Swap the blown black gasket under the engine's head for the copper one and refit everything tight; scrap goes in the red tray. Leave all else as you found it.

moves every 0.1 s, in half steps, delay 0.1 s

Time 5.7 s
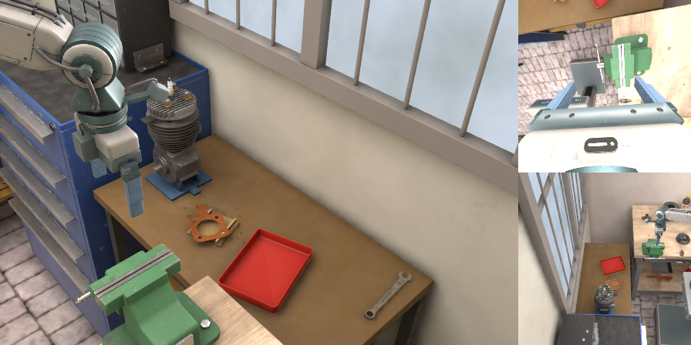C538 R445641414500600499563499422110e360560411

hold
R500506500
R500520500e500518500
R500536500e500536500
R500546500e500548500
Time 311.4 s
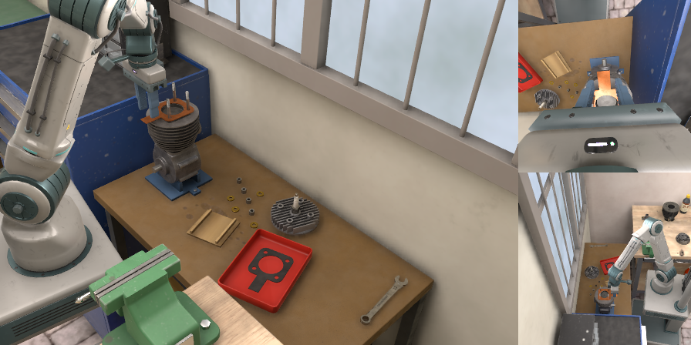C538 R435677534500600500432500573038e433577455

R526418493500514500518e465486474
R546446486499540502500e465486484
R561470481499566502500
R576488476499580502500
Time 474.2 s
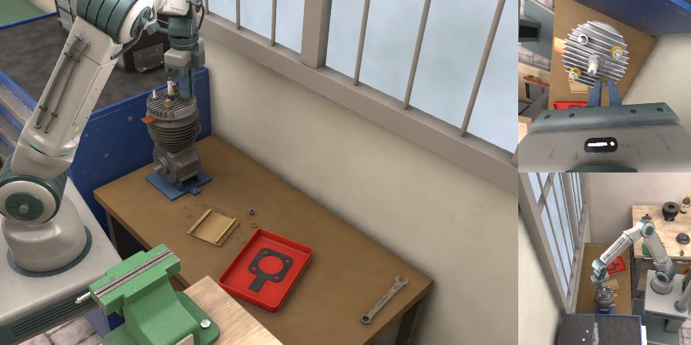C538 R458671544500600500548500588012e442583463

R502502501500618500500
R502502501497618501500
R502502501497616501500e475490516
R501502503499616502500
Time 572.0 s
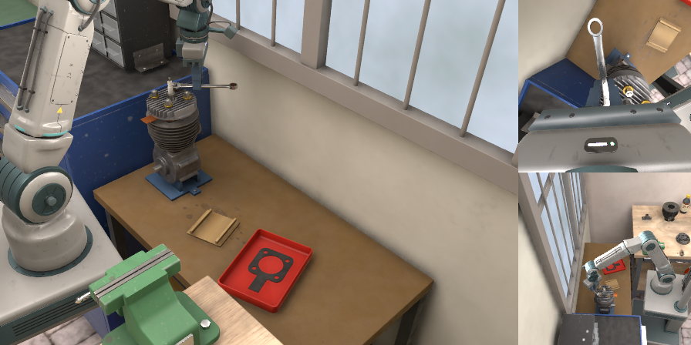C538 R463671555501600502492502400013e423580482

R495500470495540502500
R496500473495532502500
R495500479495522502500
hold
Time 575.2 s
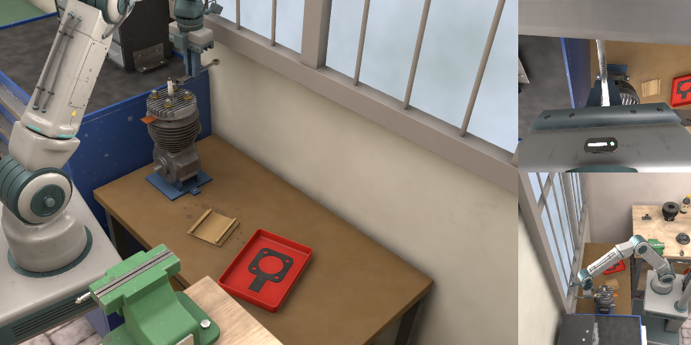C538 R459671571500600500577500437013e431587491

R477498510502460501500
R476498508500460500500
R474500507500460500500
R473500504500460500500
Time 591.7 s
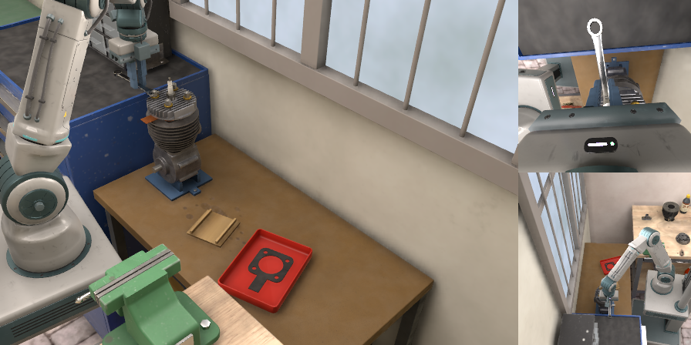C538 R426671556499600498573502568013e426578476

R538500517503546497500
R541500516503546497500
R544500515501546496500
R545500511501548496500
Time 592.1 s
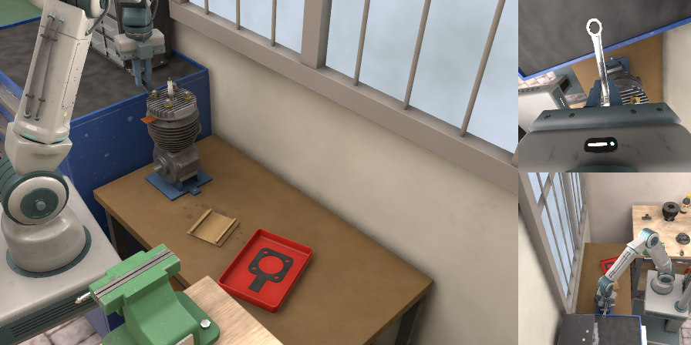C538 R429671558498600499589502546013e426579478

R548500510502548494500
R549500506502546494500
R552500505502546494500
R553500502502546494500
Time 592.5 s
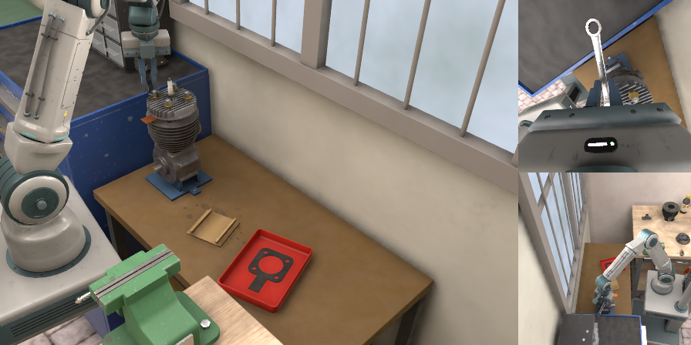C538 R432671560497600499597503523014e426580479

R550500498500542494500
R546500497500534494500
R543500495500524494500
R541500495
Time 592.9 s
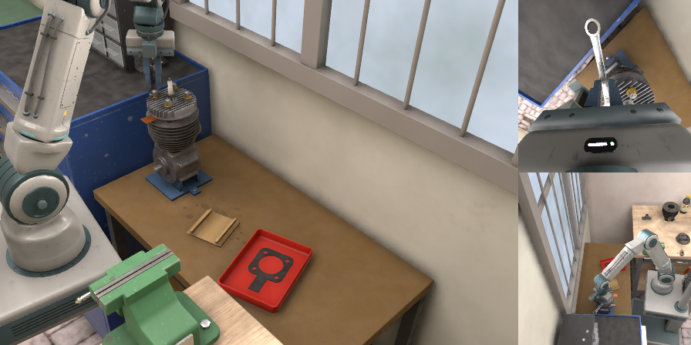C538 R435671561497600499600503505014e426580480

hold
hold
R542500493501520492500
R546500492501524492500
R549500491500522494500
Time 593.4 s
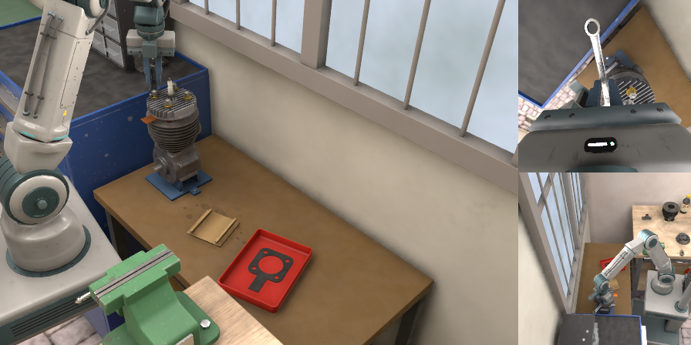C538 R435671561497600500600503503014e426580480

R549500491498520493500
R547500491
hold
hold
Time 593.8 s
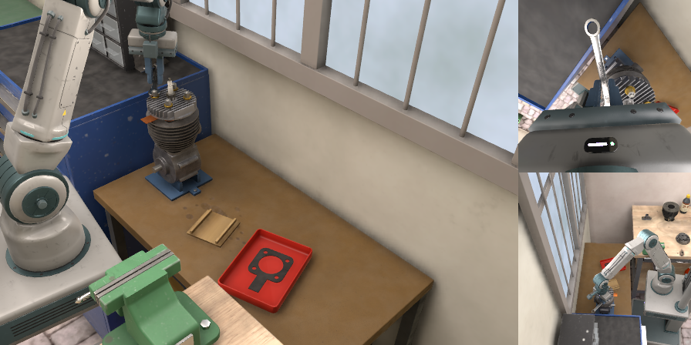C538 R436671561496600500600504497014e426580480

R548500489499516491500
R552500488499522491500
R553500487499524491500
R553500485499520493500
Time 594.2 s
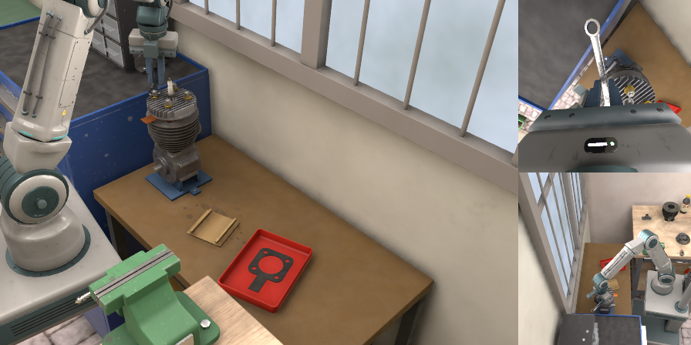C538 R437671561497600500600504493014e426580479

hold
hold
R549500485499512491500
hold
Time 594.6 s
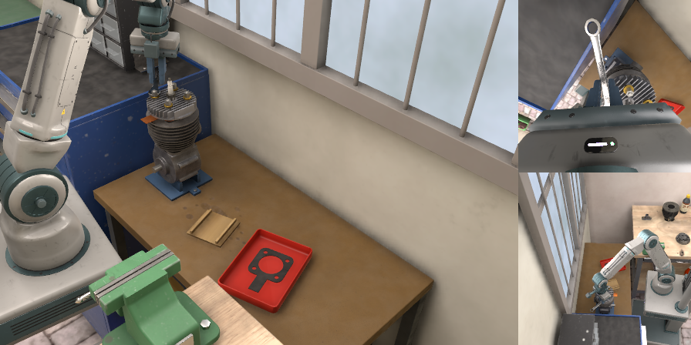C538 R437671561496600500599504490014e426580479

hold
R540500486499504491500
R530500488499496491500
R522500489499490491500
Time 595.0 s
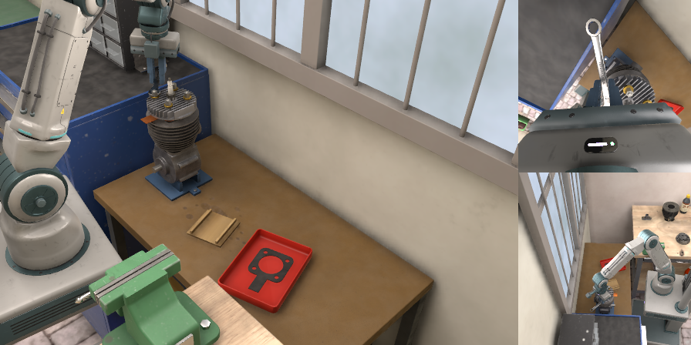C538 R437671561496600501600504491014e426580479

R512500492499488493500
R505500493497484492500
R498500495496482494500e504502501
R496498499498484495500
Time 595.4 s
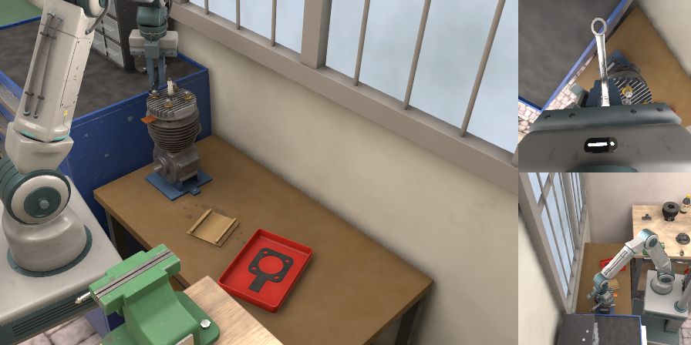C538 R437671560499600500600501500013e425579479

R497498501499490497500
R497498507
R494500515500496500500
R495502519
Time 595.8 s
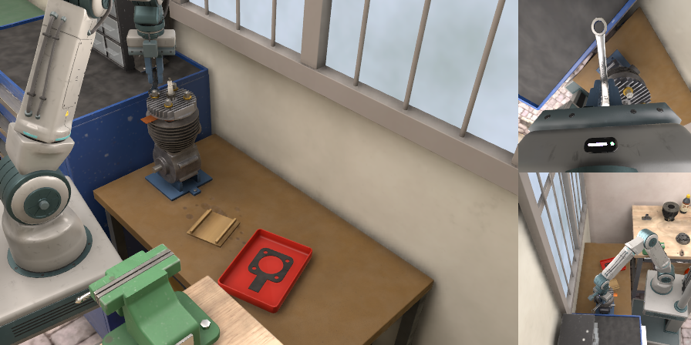C538 R436671561500600500600500505013e426580479

R493498519
R496484511
R499468504500500500500
R504444501500508500500
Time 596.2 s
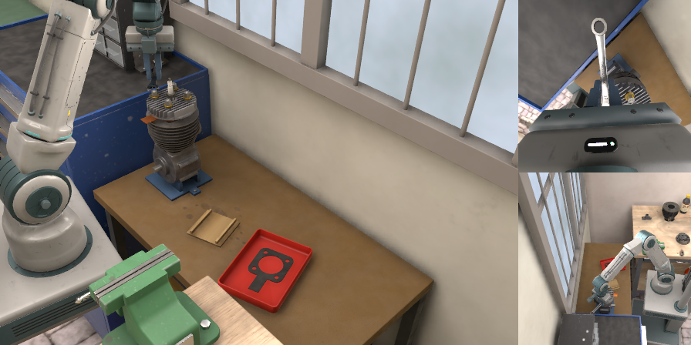C538 R435669564500600500600500506013e426581482

R513428499500516500500
R544438498500522500500
R579460496500524500500
R602484497499526502500
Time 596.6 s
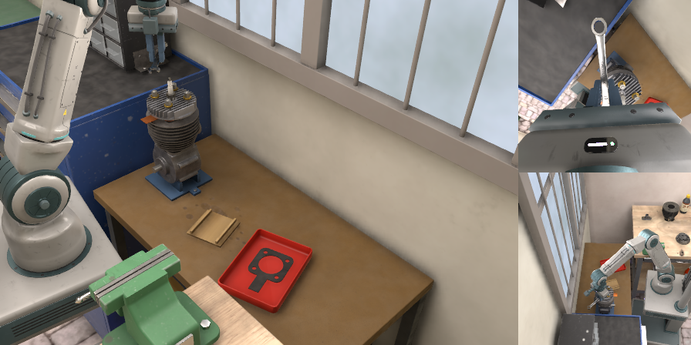C538 R438657564500600500600500497013e424579479

R605500496500524500500
R585530497500524500500
R562556496500524500500
R533566498500520500500
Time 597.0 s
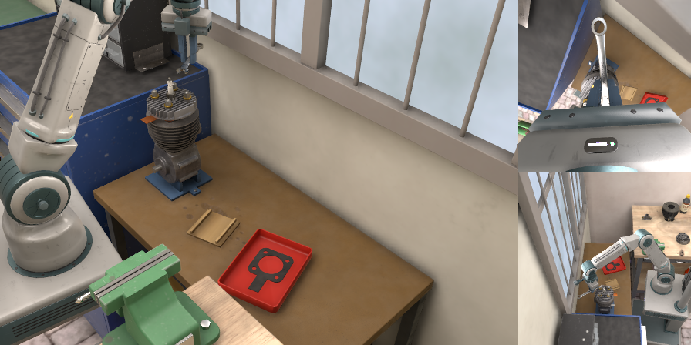C538 R459659563499600500597501477013e431583481

R511558500501512498500
R500538500
R499518502
R500504500500500500500
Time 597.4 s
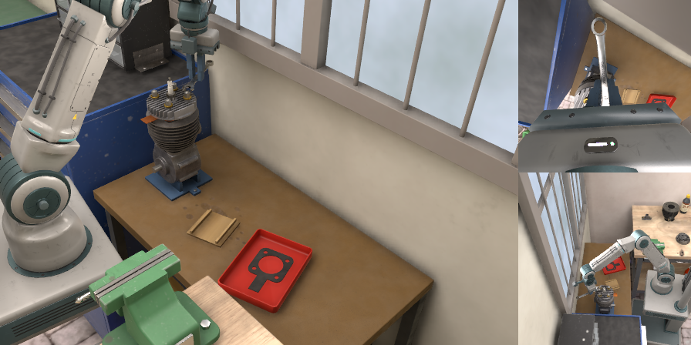C538 R462670563500600500595500470013e435585483

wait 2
R500500500
hold
R500500496
R499500491
R499502487
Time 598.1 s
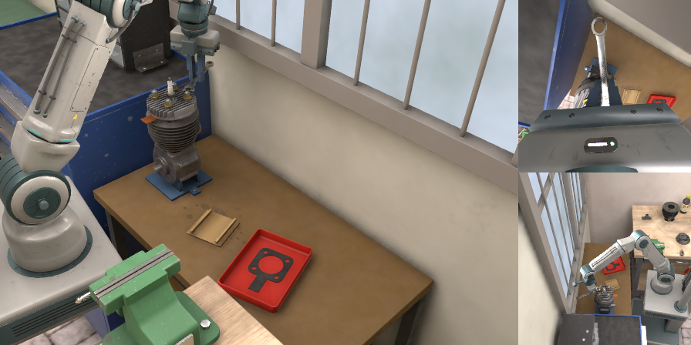C538 R462670563500600500595500470013e435585483

R499502487
R501502486
R501500487
R501502487
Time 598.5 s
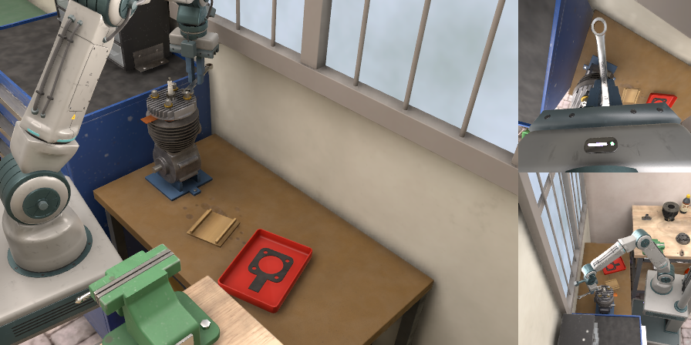C538 R462671561500600500595500470013e434584482

hold
hold
hold
R505498498500508500500
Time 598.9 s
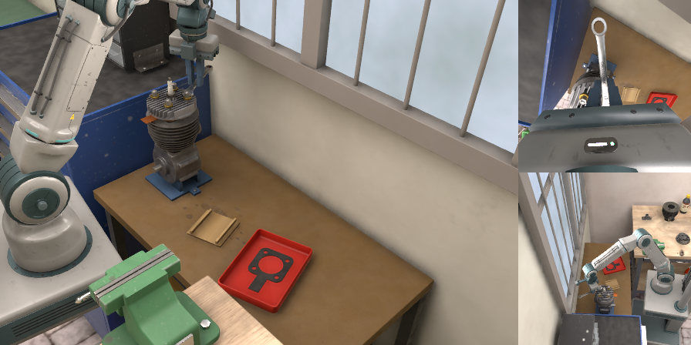C538 R462671559500600500595500470013e433584481

R510498495500518500500
R516498493500528500500
R520500493500534500500
R521500489499540497500
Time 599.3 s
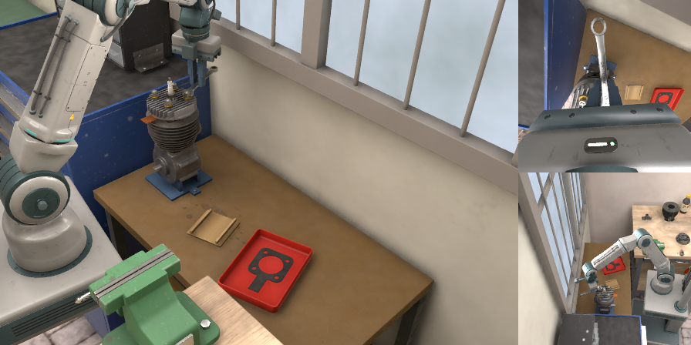C538 R464671558499600500591501458013e433583481

R522500487498542499500
R523500485498544499500e502498494
R522498483498544499500
R520498482498544499500
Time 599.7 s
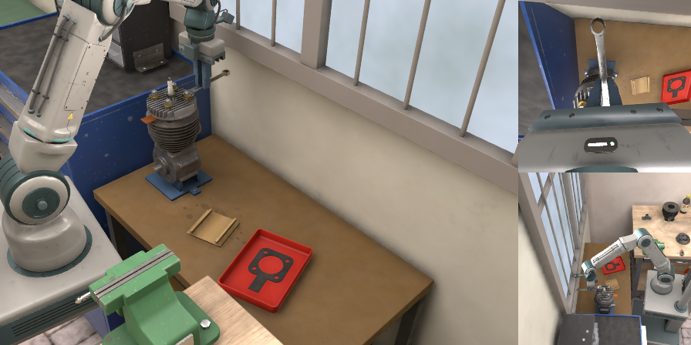C538 R467671556500600500576501435013e433583480

R521498480498544499500
R519498479498544499500
R518498477498544499500
R517500474498544499500
